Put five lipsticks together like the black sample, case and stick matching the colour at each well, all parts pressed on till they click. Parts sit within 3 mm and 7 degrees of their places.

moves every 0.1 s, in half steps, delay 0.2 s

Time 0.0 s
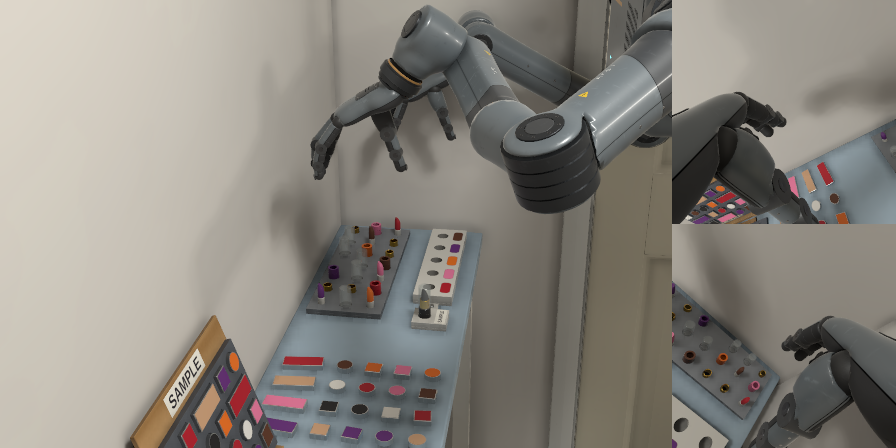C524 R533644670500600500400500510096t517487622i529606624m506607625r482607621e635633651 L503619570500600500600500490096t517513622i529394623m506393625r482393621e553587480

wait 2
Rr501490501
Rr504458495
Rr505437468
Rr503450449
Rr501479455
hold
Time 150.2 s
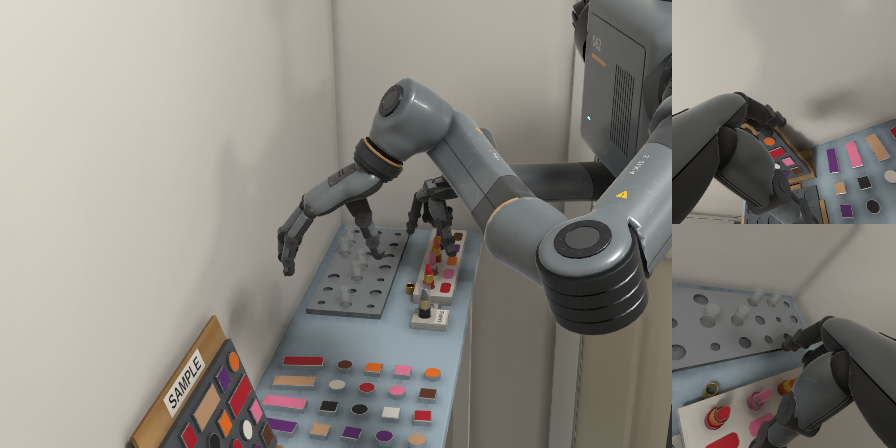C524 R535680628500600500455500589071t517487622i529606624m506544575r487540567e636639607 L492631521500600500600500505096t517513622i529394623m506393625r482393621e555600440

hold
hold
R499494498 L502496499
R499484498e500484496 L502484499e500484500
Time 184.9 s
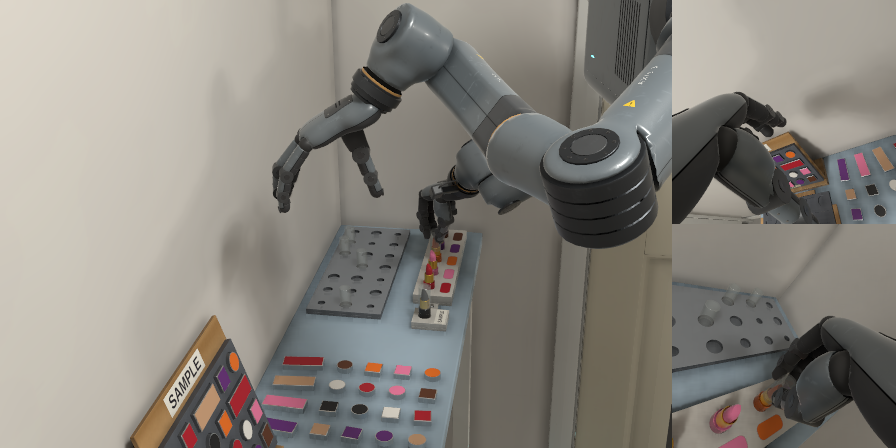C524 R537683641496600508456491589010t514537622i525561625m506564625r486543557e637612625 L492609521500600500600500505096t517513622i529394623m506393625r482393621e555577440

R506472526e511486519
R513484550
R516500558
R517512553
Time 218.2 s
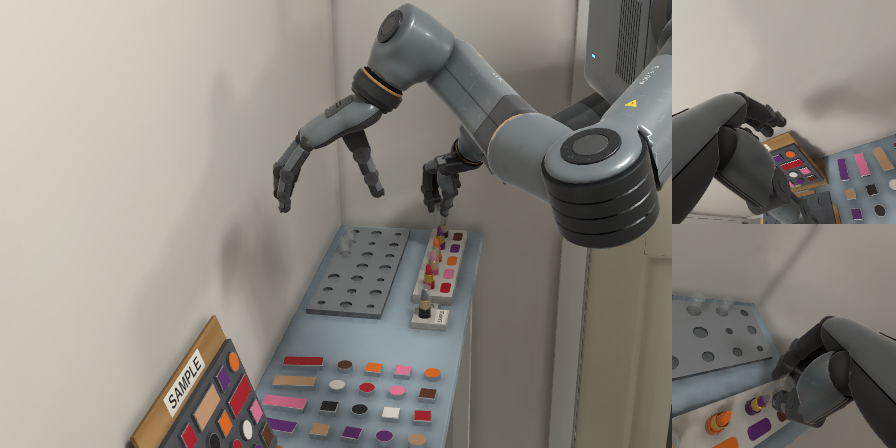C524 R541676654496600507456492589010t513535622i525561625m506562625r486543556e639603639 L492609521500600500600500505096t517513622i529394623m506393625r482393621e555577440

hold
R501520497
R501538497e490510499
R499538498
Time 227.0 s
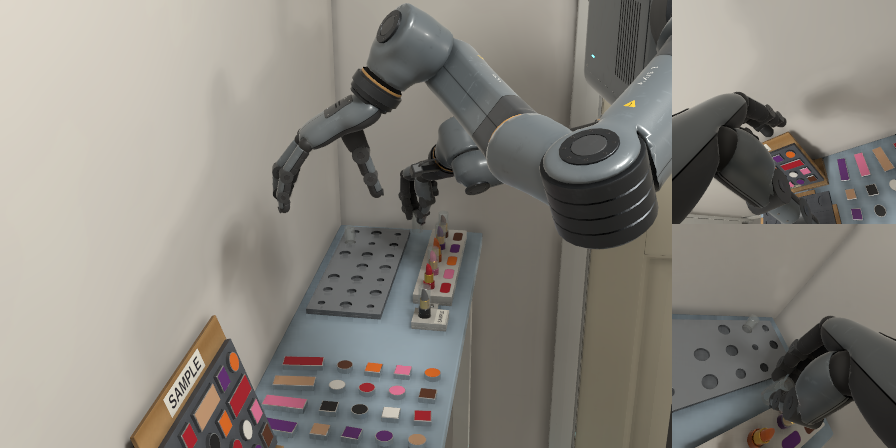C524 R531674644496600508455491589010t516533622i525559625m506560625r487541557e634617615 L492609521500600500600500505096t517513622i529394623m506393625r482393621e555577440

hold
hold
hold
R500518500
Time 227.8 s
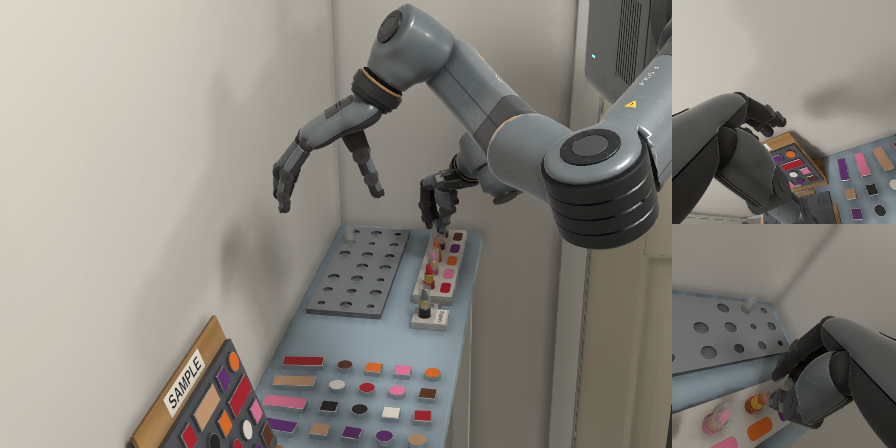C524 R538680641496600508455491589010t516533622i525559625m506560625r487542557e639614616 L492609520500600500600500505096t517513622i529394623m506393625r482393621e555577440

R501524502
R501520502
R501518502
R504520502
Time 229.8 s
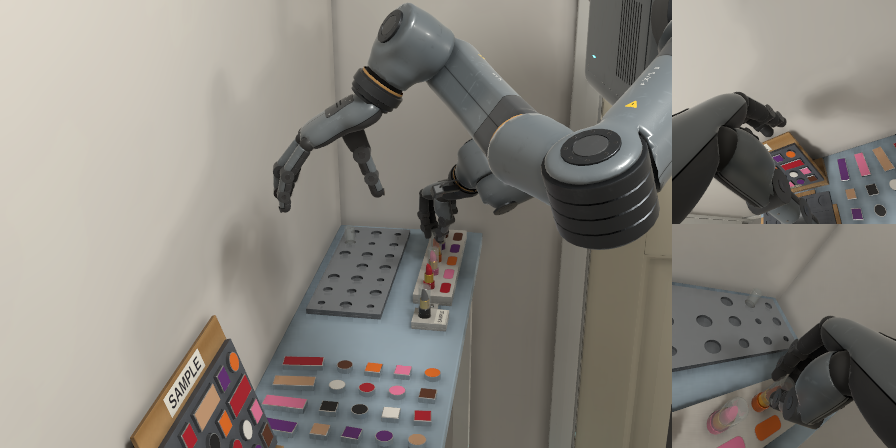C524 R538684642496600508455491589010t516534622i525560625m506561625r486543556e638614616 L492609520499600500600501505096t517513622i529394623m506393625r482393621e555577440

hold
R500484500
R502466499
R502456499
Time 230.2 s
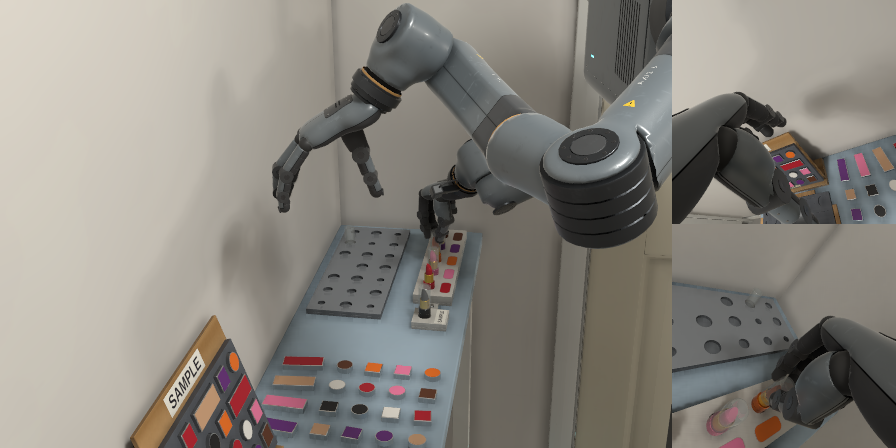C524 R538684642496600508455491589010t516533622i525560625m506561625r486543556e638614616 L492609521500600500600500505096t517513622i529394623m506393625r482393621e555577440

R498458492
R489468458e495506491
R479480422e484514484
R475494403e472518496
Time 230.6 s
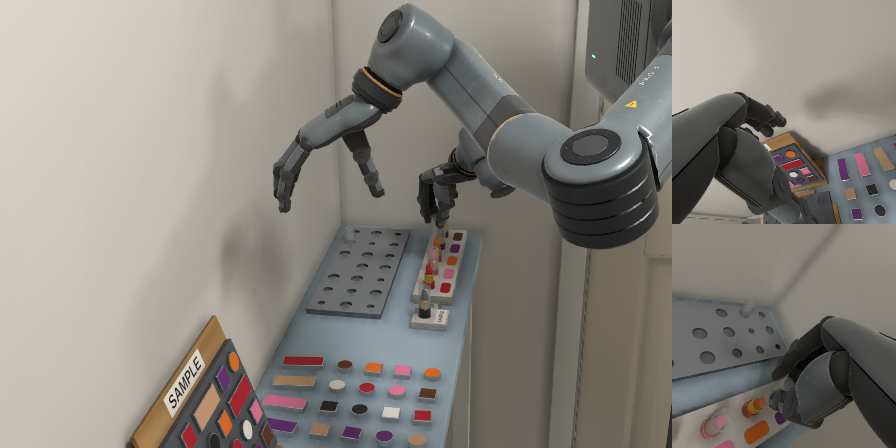C524 R537675640496600508455491589010t516533622i525560625m506561625r486543556e640613616 L492609521500600500600500505096t517513622i529394623m506393625r482393621e555577440

R474506401e466520497
R479514422t506537481i498479491m500479489r500500501e466518501
R487516447t507541477i498476489m500477487e473512509
R495510475t508545473i498474487m500475485e484506509
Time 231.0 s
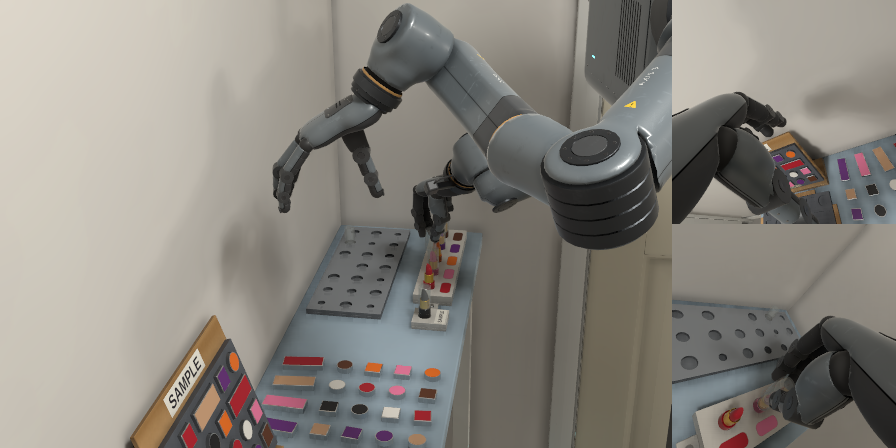C524 R533674620496600508455491589010t516533622i525560625m506561625r486543556e634617614 L492609520500600500600500505096t517513622i529394623m506393625r482393621e555577440

R499504494t507542475i498476488m500476486e494502506
Rt506537481i498479491m500479489r500500499
Rt506533485i499482493m500481491
R500502500m500481490
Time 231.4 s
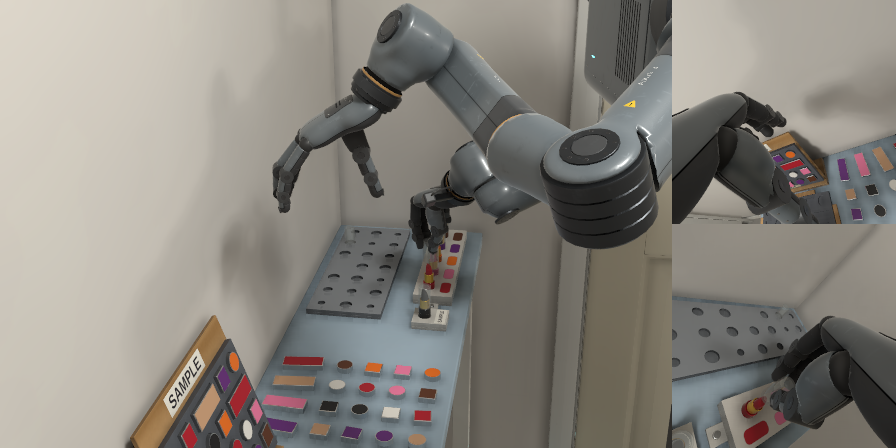C524 R532676615496600508456491589010t515534622i525559625m506561625r486543557e630619615 L492609521500600500600500505096t517513622i529394623m506393625r482393621e555578440

R502520499
R502538499
R500538500
R500528500
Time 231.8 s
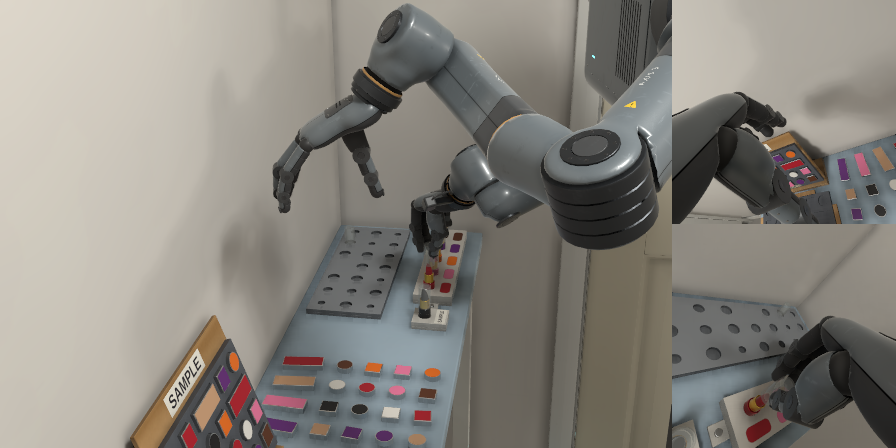C524 R532679615496600508455491589011t516533623i525560625m506561625r486543556e630619615 L492609521500600500600500505096t517513622i529394623m506393625r482393621e555578440

R500524500
R500526500
R501522502
R502518503499500498500
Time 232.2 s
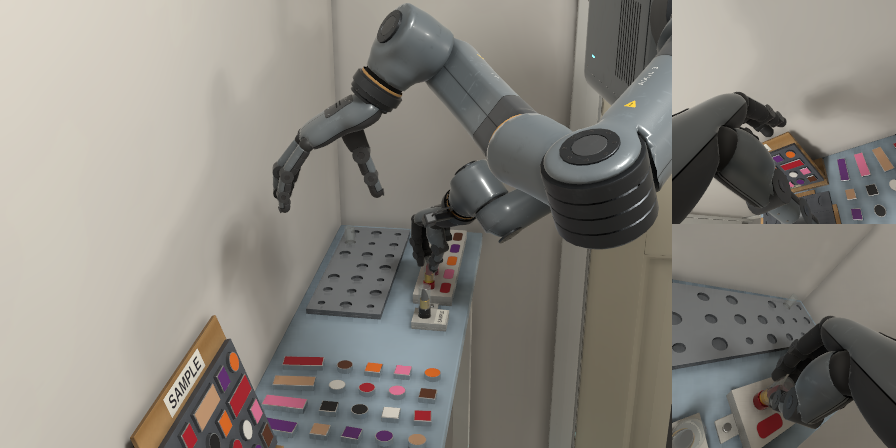C524 R532685615496600508455491589011t516533623i525560625m506561625r486543556e629619615 L492609521500600500600500505096t517513622i529394623m506393625r482393621e555578440

R505522504t506537480i498479490m500480489r500500501
R504526502t507541477i498476489m500477488
R505528504t508544473i498474487m500475486
R505528504
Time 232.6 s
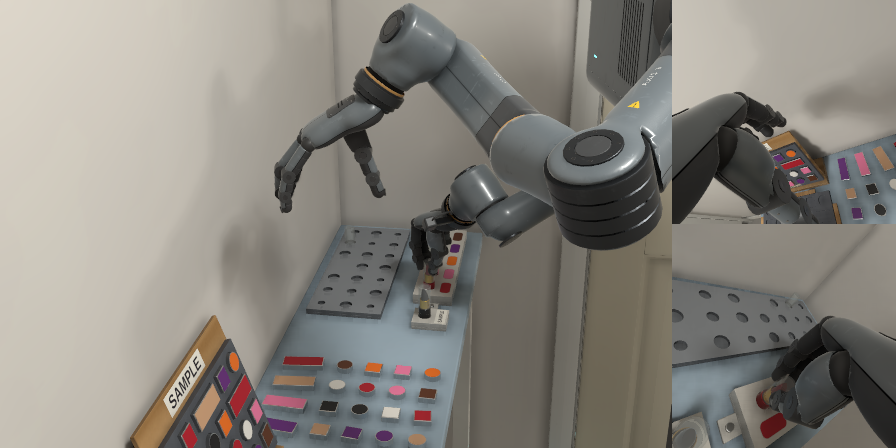C524 R532687615495600508455491589010t516534622i525559625m506561624r486543556e628620615 L492609520499600500600501505096t517513622i529394623m506393625r482393621e555577440

R505528504
Rt509543474
hold
R505528504
R505524504
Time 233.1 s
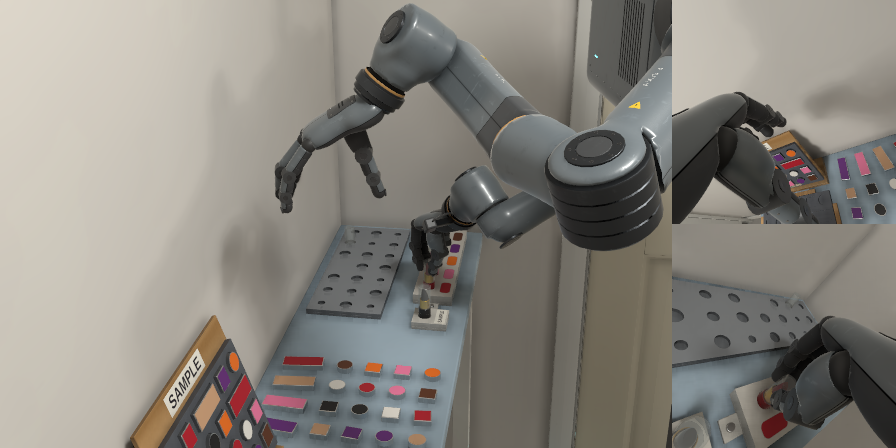C524 R532687615495600508455490589009t515535622i525559624m506561625r486543557e628620615 L493609520499600500600501505096t517513622i529394623m506393625r482393621e555578440

R502510503
R502494503
R499488503
R499484503
Rt507539479i498478490m500477488r500500499
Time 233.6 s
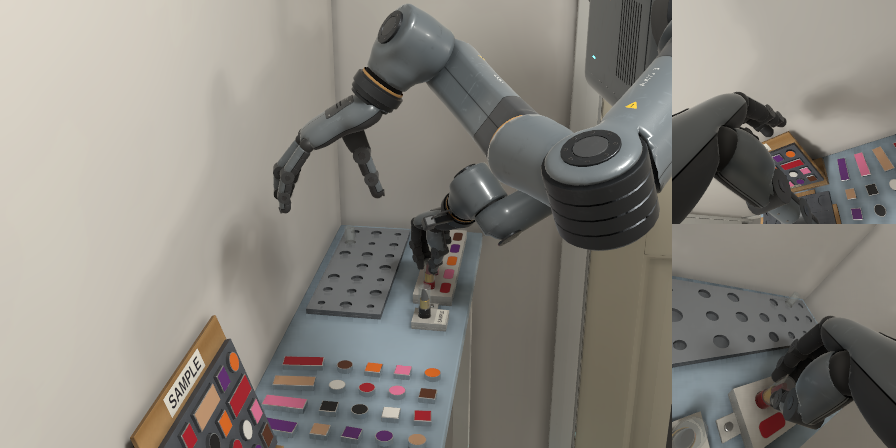C524 R532686615496600508455491589009t515534622i525559624m506561625r486543557e629620615 L492609520500600500600500505096t517513622i529394623m506393625r482393621e555578440

R502494499t506533485i498481492m500480490
Rt506532485i499482492
Rm500481490
hold
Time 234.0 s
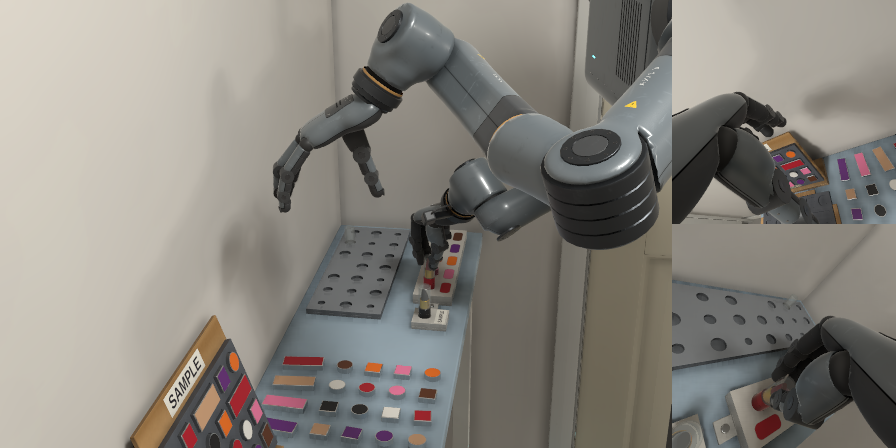C524 R532684615497600508455492589010t515534622i525559625m506561625r486543556e629619614 L492609520499600500600501505096t517513622i529394623m506393625r482393621e555578440

hold
R500506500491500496500t503519493i499489496m500489495e498500508
R501514502484500493500t500502500i500499500m500499500
R499512503488500495500t500499500i500501500m500501500
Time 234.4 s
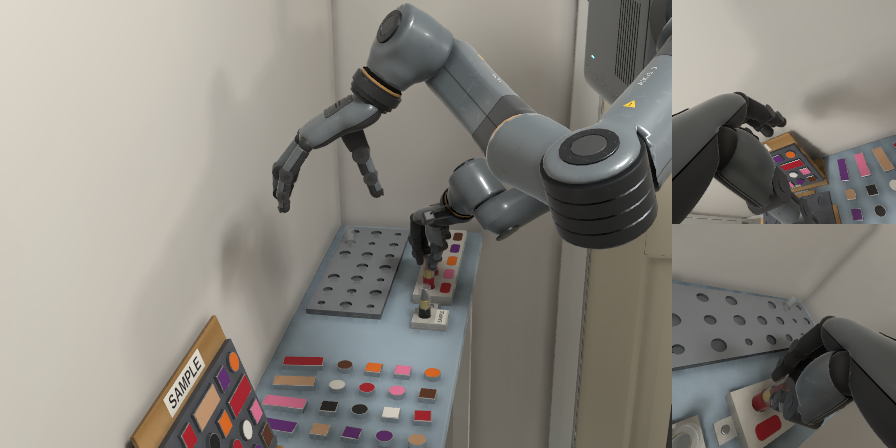C524 R532684615497600507455493589010t516533622i525559625m506561625r486543556e629619614 L492609521500600500600500505096t517513622i529394623m506393625r482393621e555577440

Rt500499500i500501500m500502500
R500502500t500499499i500502499m500502499
Rt500499500i500502500m500502500
Rt501494500i501508500m500507500r500499503
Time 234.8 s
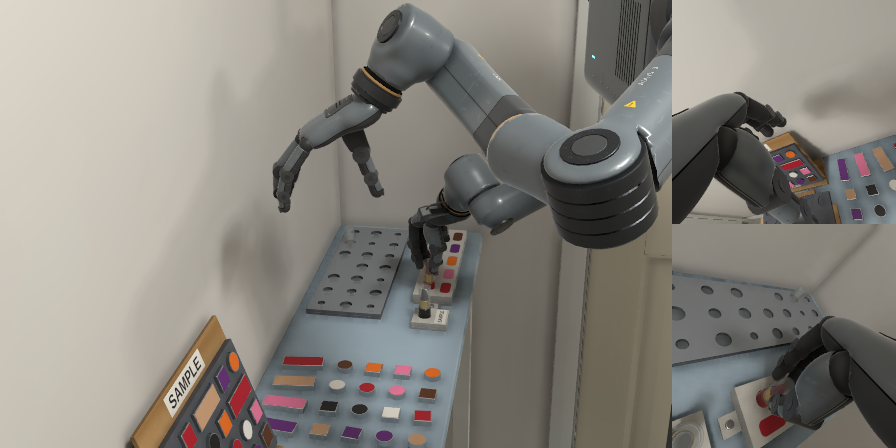C524 R532686616500600500455500589016t515530623i525561625m506563625r486543556e629620615 L492609521500600500600500505096t517513622i529394623m506393625r482393621e555578440

R500498500m500505500r500497506
R500486500i500504500r500497507
R500472500t501499501r500499506
R500466500r500500505
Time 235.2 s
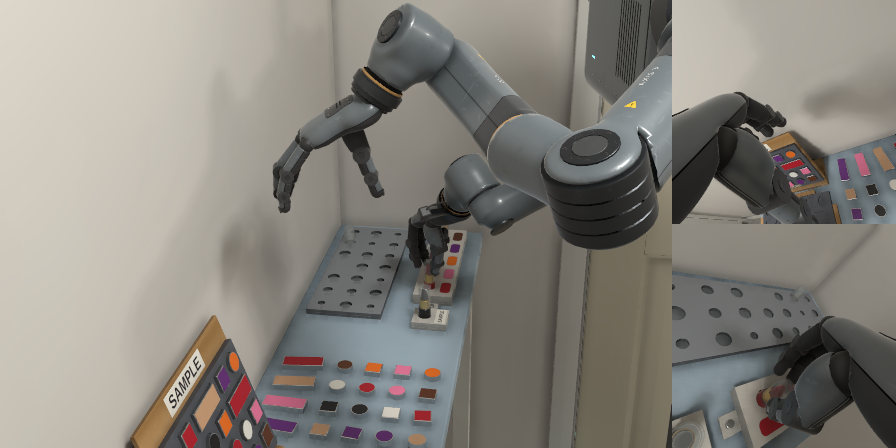C524 R532686616500600500455500589027t516525623i525569625m506569625r487541560e629620615 L492609521500600500600500505096t517513622i529394623m506393625r482393621e555578440

R497466506
R477476539
R455486573r500500501e465506532
R444496591
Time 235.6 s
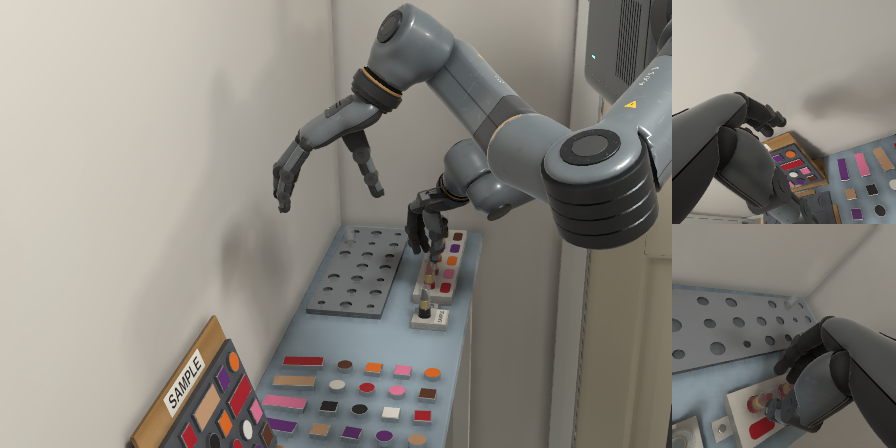C524 R531679617500600500455500589028t517525624i525569625m506569625r487540566e630619615 L492609521500600500600500505096t517513622i529394623m506393625r482393621e555578440

R442504595
R443510592
R444512591
R444516591e443498541
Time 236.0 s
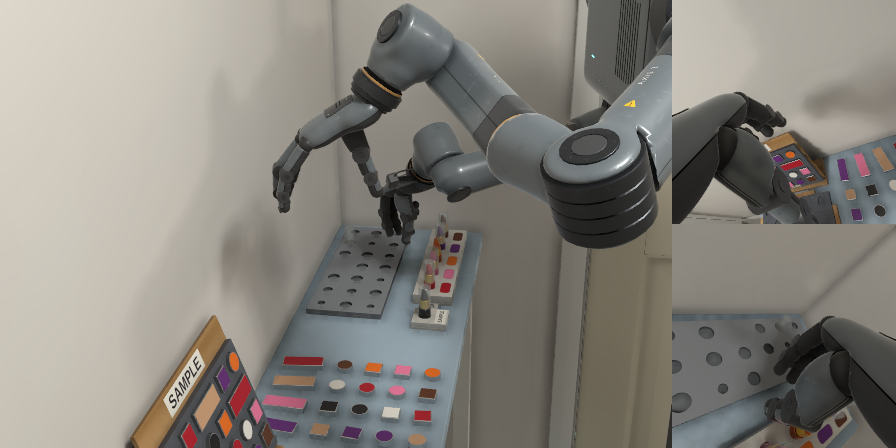C524 R518679636500600500455500589028t517525624i525569625m506569625r487540567e621621622 L492609521500600500600500505096t517513622i529394623m506393625r482393621e555577440

R444518591
R444518594
R446516590
R458512571
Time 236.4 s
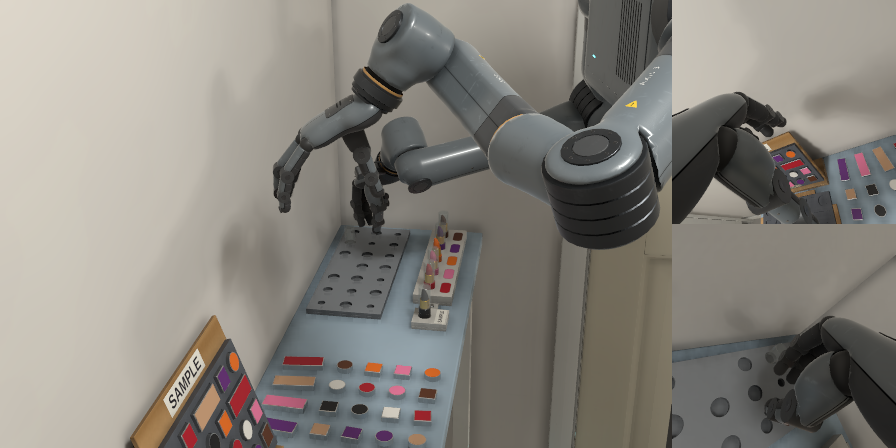C524 R507682653500600500455500589028t517525624i525569625m506569625r487540567e608621629 L492609520499600500600501505096t517513622i529394623m506393625r482393621e555577440

R470508548m500499500
R486504524
hold
R502500499
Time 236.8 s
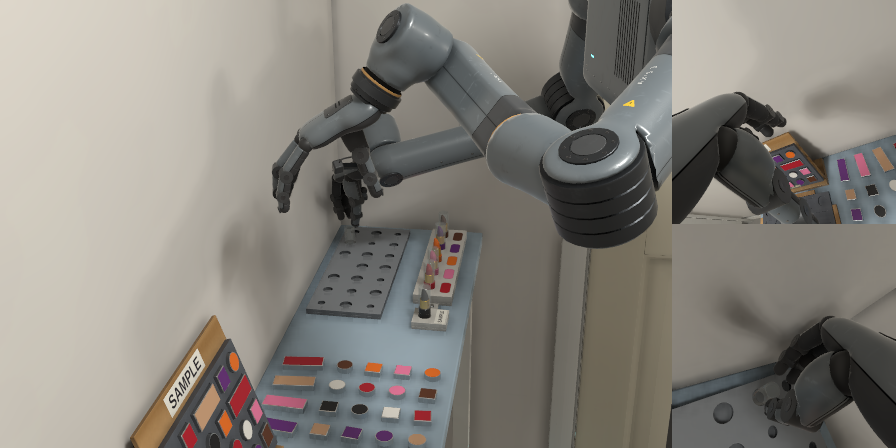C524 R497685668500600499455501590027t517525624i525569625m506569625r487540567e597619634 L492609521500600500600500505096t517513622i529394623m506393625r482393621e555577440

hold
R499504498
R499516498
R502528499
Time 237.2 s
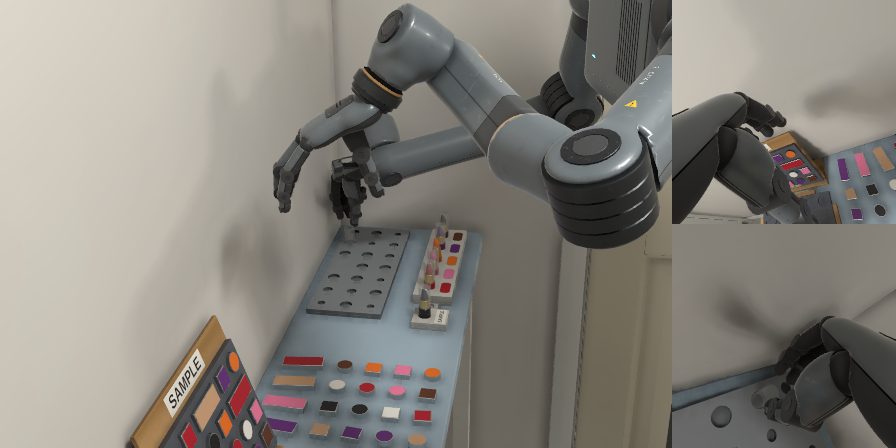C524 R497685669500600500455500589027t517525624i525569625m506568625r487540567e596619634 L492609521500600500600500505096t517513622i529394623m506393625r482393621e555577440

R502532499
R500528500t500503500i500497500m500497500
R500518500t500506500i499495500m500494500
R500508500i499495500
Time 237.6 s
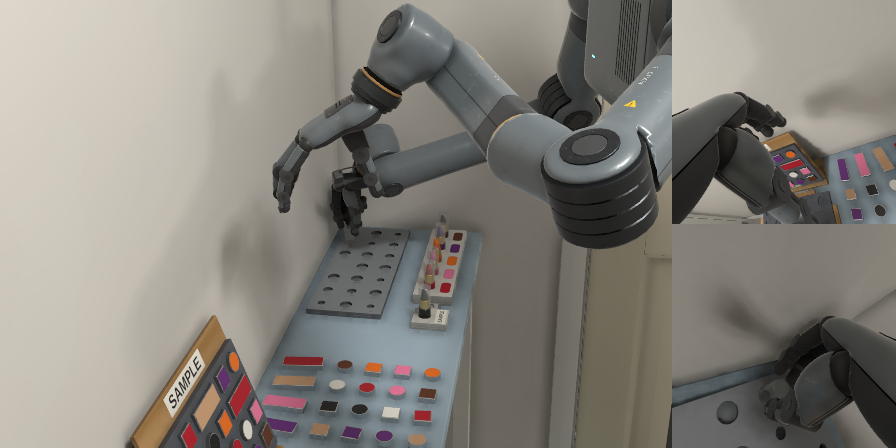C524 R497690669500600500455500589027t517525624i525569625m506568625r487540567e595620633 L492609521500600500600500505096t517513622i529394623m506393625r482393621e555577440

Rt500505500i499494500m500494500
R500500500t500505500i499494500m500494500
Rt500500499i499494500m500499500
Rt500508498i500497499m500497498r500500499
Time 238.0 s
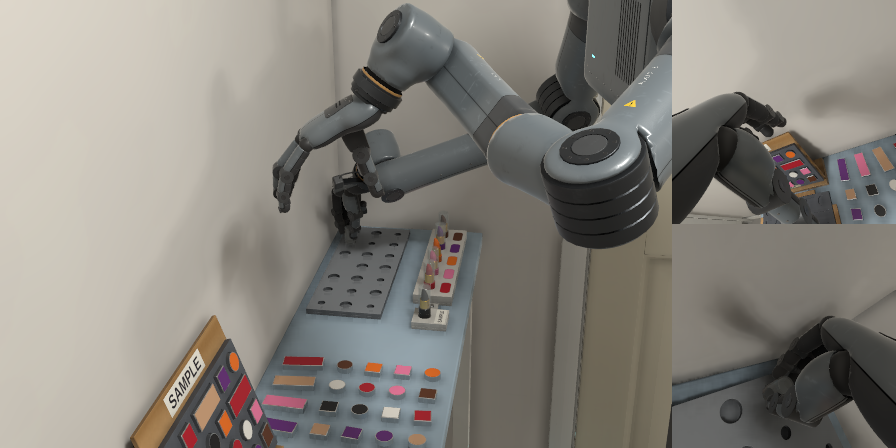C524 R497692669500600500455500589015t517530624i525562625m506562625r487540567e594620632 L492609521500600500600500505096t517513622i529394623m506393625r482393621e555577440

R500500500502500499500t502518494i499493497m500492496r500500497
R501490497509500504500t504534486i499485493m500485492
R507476491516500507500t507546473i498476488m500478487r500500497e525500504
R537466471512500505500t507546472i498475488m500477486r500500497
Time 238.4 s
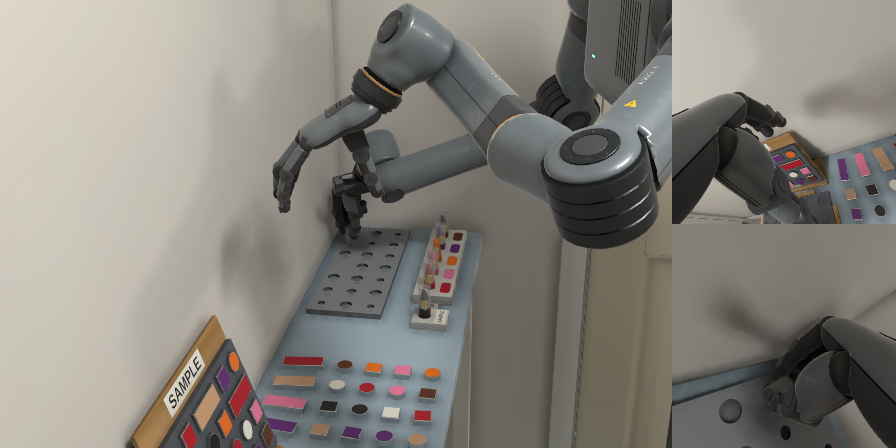C524 R497692669500600500455500589013t517531624i525561625m506561625r487540565e594620632 L492609521500600500600500505096t517513622i529394623m506393625r482393621e555577440

R569460452r500500497
R584456441m500476486r500500497
R587456439t509544473r500500497
R586460440
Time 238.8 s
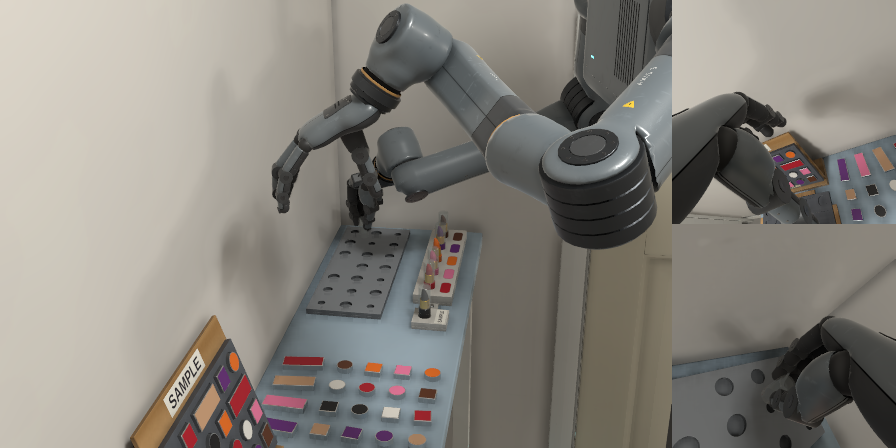C524 R504686664496600508455491589010t516534623i525561625m506561624r487540561e605620632 L492609521500600500600500505096t517513622i529394623m506393625r482393621e555578440

R584464439r500501498e589478478
R584472439e585472478
R582482442e580470474
R568496453i498475488r500501499e560476476
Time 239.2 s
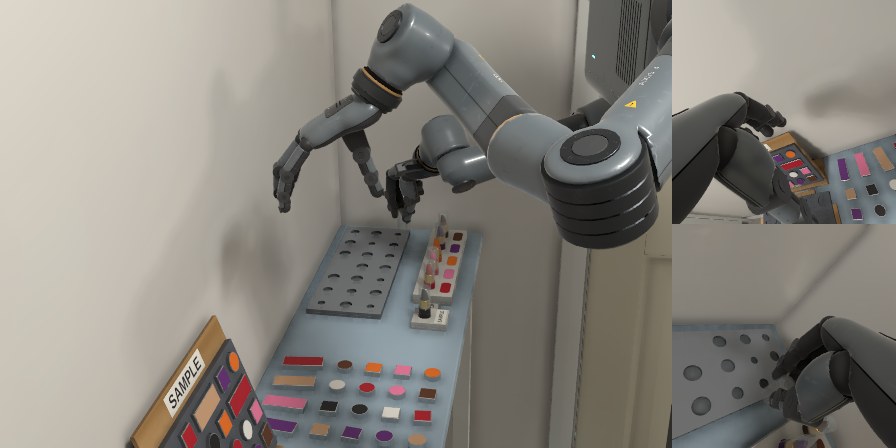C524 R523677651496600508455491589010t516534623i525561625m506561624r487541558e625617627 L492609521500600500600500505096t517513622i529394623m506393625r482393621e555577440

R547508465
R522510482
hold
hold
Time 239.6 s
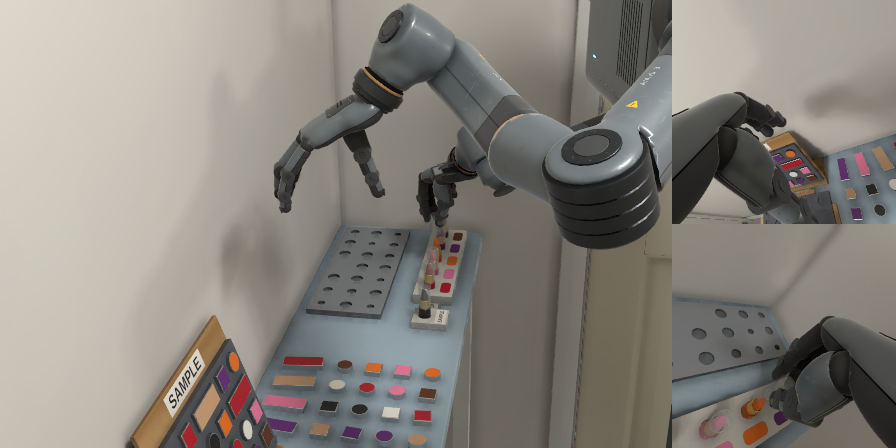C524 R538675641496600508455491589010t516534623i525561625m506561624r487542557e638612623 L492609521500600500600500505096t517513622i529394623m506393625r482393621e555578440

hold
R501520502
R504540502498500501500
R503540501
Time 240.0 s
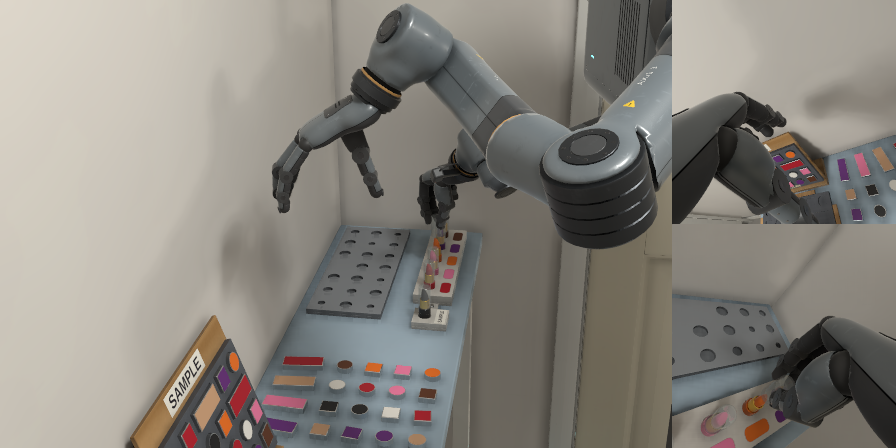C524 R538676641497600508455491589010t516534623i525561625m506561624r487542557e639612623 L492609521500600500600500505096t517513622i529394623m506393625r482393621e555577440

R501530502
R499526503
R499524503
R501520502
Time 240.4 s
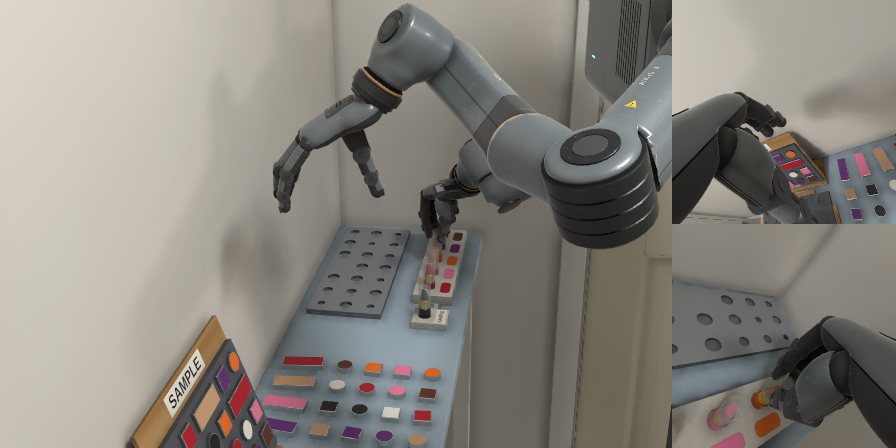C524 R538684641496600507455492589010t516534623i525561625m506561624r487542557e638613622 L492609521500600500600500505096t517513622i529394623m506393625r482393621e555577440

R503518501
R504524502500500500500
R504528502
R504530502
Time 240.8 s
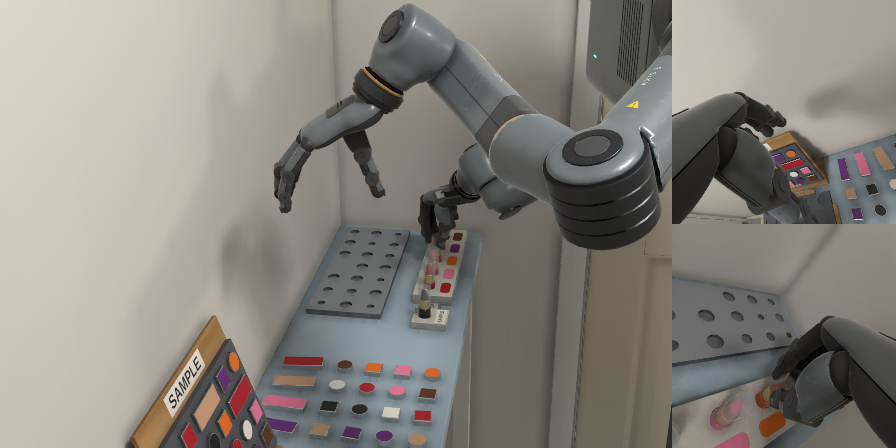C524 R538686642496600508455491589010t516535623i525561625m506561624r487542557e637613622 L492609520499600500600501505096t517513622i529394623m506393625r482393621e555577440

R505530504
R505532504
hold
hold
hold
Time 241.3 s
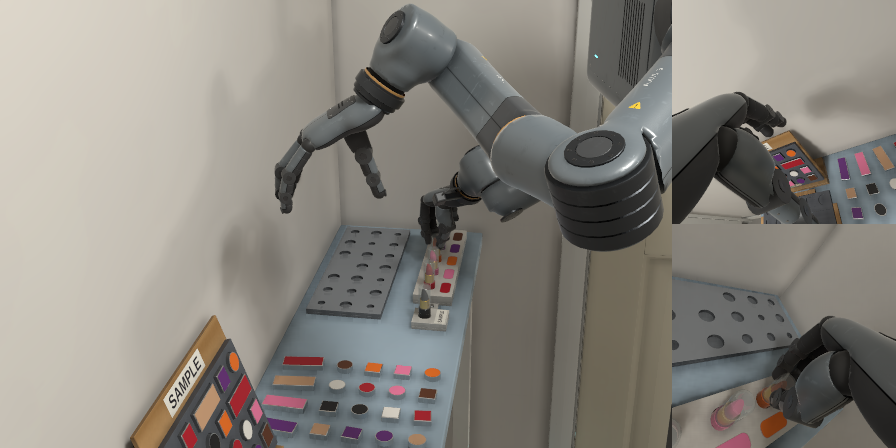C524 R538687642495599508455490589010t516535622i525561625m506561624r487542557e637614621 L493609520499600500600501505096t517513622i529394623m506393625r482393621e555577440

R502512503e500498507
R501496502
R499488503
R499484503
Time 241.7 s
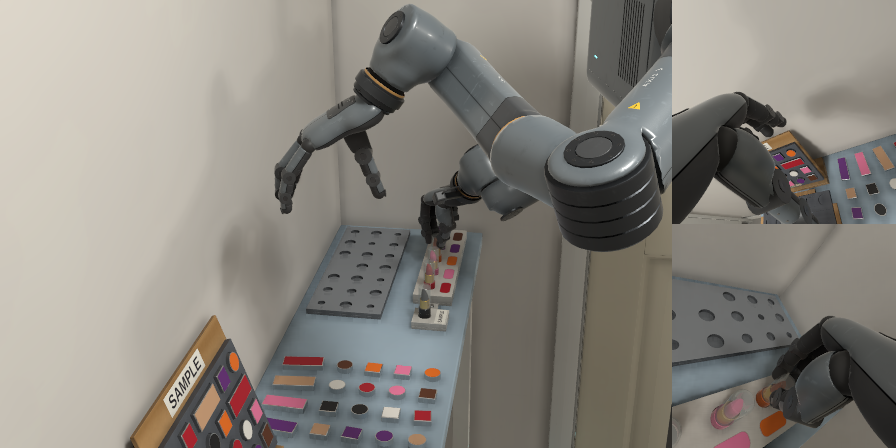C524 R538686642495600508455491589010t516535622i525561625m506561624r487542557e637613622 L492609520499600500600501505096t517513622i529394623m506393625r482393621e555578440

hold
R502494499
hold
hold
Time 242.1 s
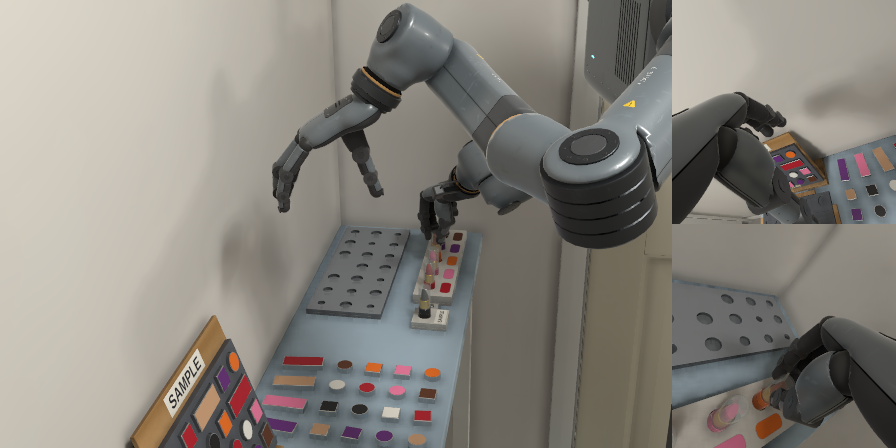C524 R538684642496600507455492589010t516535622i525561625m506561624r487542557e638613622 L492609521500600500600500505096t517513622i529394623m506393625r482393621e555577440

hold
hold
R501506502492500495500t504529487i499484494m500485493
R499512503484500493500t501505498i500497499m500497499
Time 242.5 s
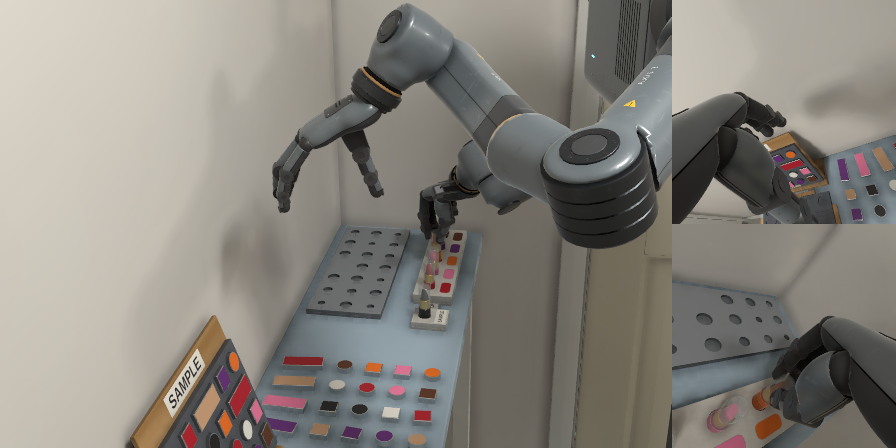C524 R538684642496600507455492589010t516535622i525561625m506561624r487542557e638613622 L492609521500600500600500505096t517513622i529394623m506393625r482393621e555577440

R497512502488500495500t500499500i500501500m500501500
R498508501t500499500i500501500
Rt500499500i500502500m500501500
Rt500499500i500502500m500502500
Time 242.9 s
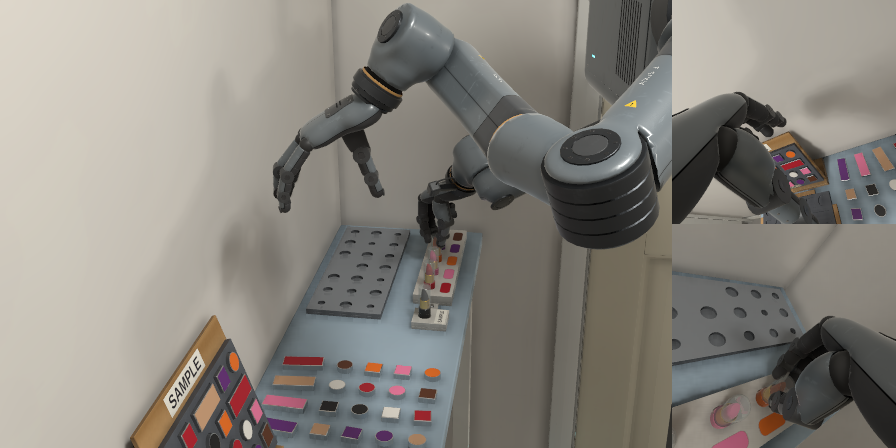C524 R538686642499600500455500589014t516532623i525563625m506563625r487542557e636613623 L492609521500600500600500505096t517513622i529394623m506393625r482393621e555577440

Rt500493500i501507500m500507500r500499503
R502496499t501495500i500503499m500505499r500499505
R500466500t501492501i501507500m500508500r500499505
R503434501t501494501m500505500r500499505
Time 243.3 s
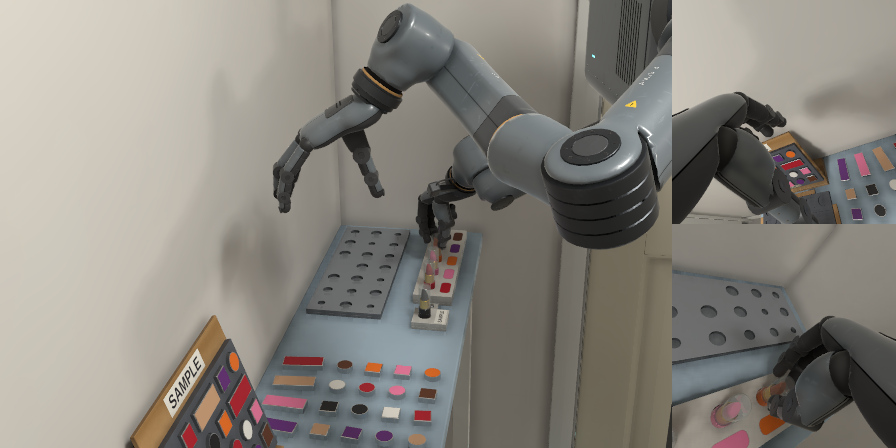C524 R538686642500600500455500589023t516528623i525567625m506567625r487541559e636613623 L492609521500600500600500505096t517513622i529394623m506393625r482393621e555577440

R511414498m500503500r500499505e525480511
R519408496t500498500i500501500e529476511
R522418494t500494500i501506500m500506500e528478504
R520436495t500492500i501507500m500507500
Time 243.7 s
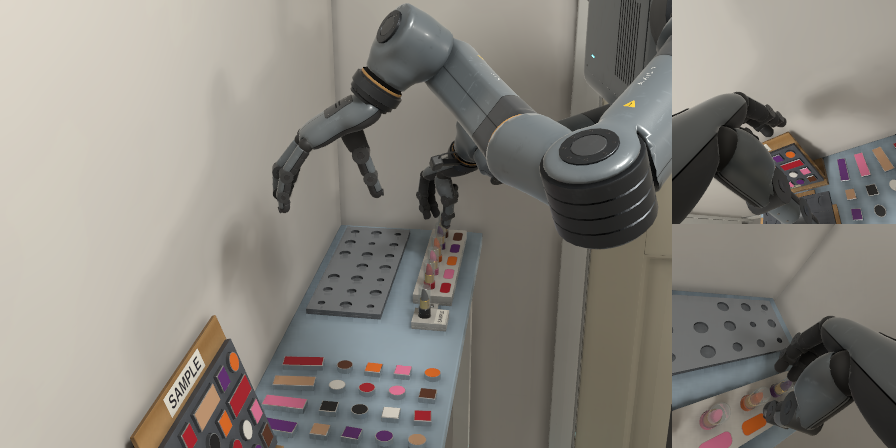C524 R540672642499600500455500589035t517521624i526573625m506573625r487540565e640611624 L492609521500600500600500505096t517513622i529394623m506393625r482393621e555577440

R512466497m500506500
hold
R498500501
hold
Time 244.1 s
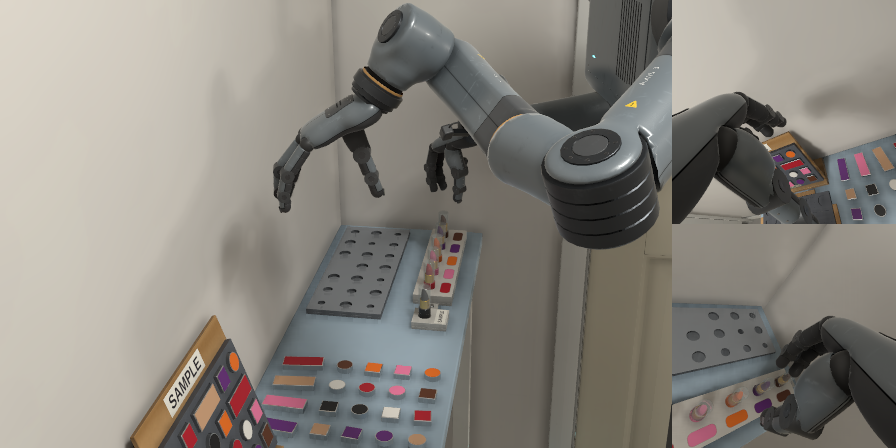C524 R543661641499600500455500589049t517514624i526579625m506580625r487540566e645607624 L492609521500600500600500505096t517513622i529394623m506393625r482393621e555578440

hold
hold
hold
hold
hold
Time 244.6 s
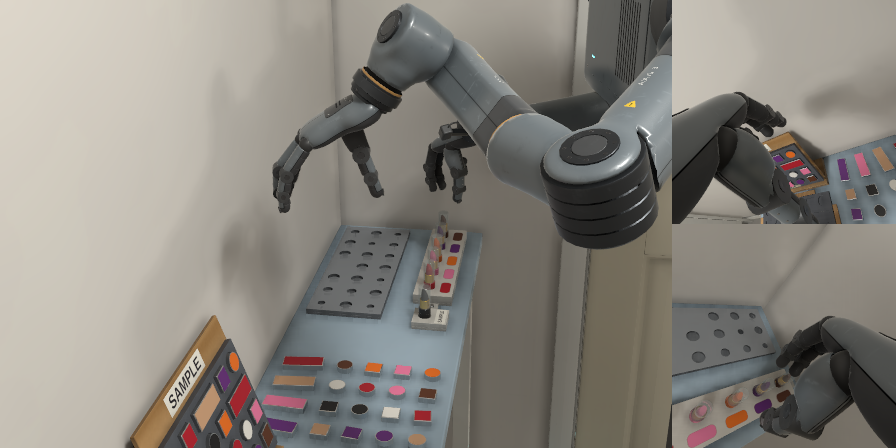C524 R543661641500600500455500589050t517514624i527579625m506580625r487540566e645607624 L492609521500600500600500505096t517513622i529394623m506393625r482393621e555577440

hold
hold
hold
hold
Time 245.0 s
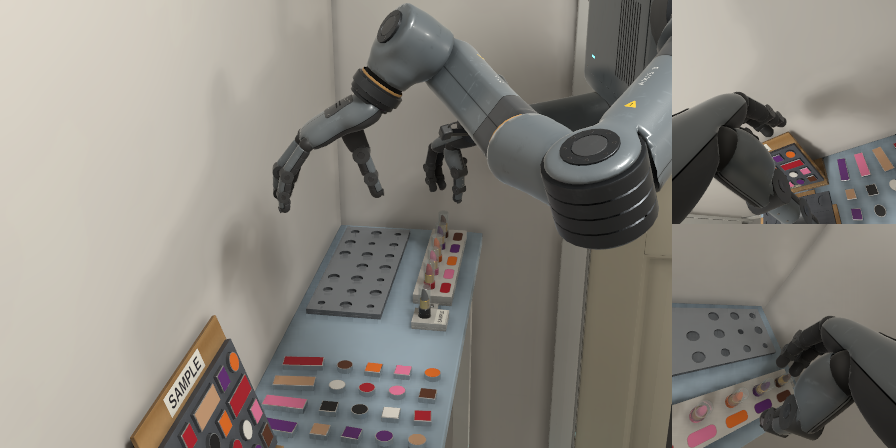C524 R543661641500600500455500589050t517514624i527579625m506580625r487540566e645607624 L492609521500600500600500505096t517513622i529394623m506393625r482393621e555577440

hold
hold
hold
hold
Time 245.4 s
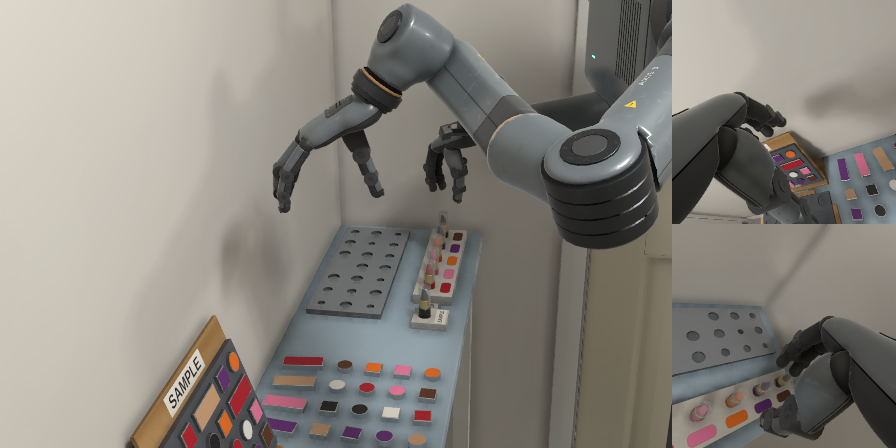C524 R543661641500600500455500589050t517514624i527579625m506580625r487540566e645607624 L492609521500600500600500505096t517513622i529394623m506393625r482393621e555578440

done
